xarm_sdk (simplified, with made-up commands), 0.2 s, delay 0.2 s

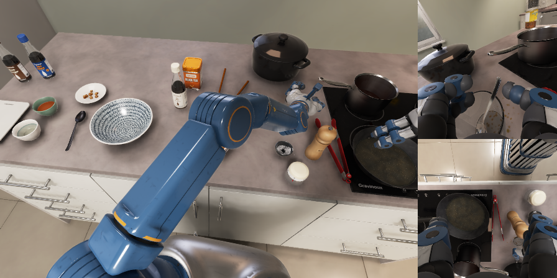R 429 -405 243, 0 0 -100, 0 100 0, 115, tips 0 -72 116, 15 70 117, -15 70 117. L 696 -226 117, 90 -35 -26, -41 -89 -21, 40, tips 0 32 109, 15 -29 111, -15 -30 111. Camera 53 13 657, 58 11 -81, 18 -98 0
right.set_servo_cartesian([428.6, -404.7, 243.2, 180.0, -0.1, -180.0])
right.set_gripper_position(850)
right.move_thumb(0.0, -71.6, 115.8)
right.move_index(15.3, 70.4, 117.4)
right.move_middle(-15.3, 70.4, 117.4)
left.set_servo_cartesian([696.2, -226.2, 116.8, -141.2, -70.4, -62.0])
left.set_gripper_position(295)
left.move_thumb(0.0, 32.5, 108.6)
left.move_index(15.3, -29.4, 110.8)
left.move_middle(-15.2, -30.5, 110.7)

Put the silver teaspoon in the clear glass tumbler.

right.set_servo_cartesian([428.5, -404.6, 243.2, 180.0, 0.0, -180.0])
left.set_servo_cartesian([696.1, -226.2, 116.7, -141.1, -70.6, -62.0])
left.set_gripper_position(400)
left.move_thumb(0.0, 39.1, 110.6)
left.move_index(15.3, -38.0, 111.1)
left.move_middle(-15.2, -37.9, 111.3)
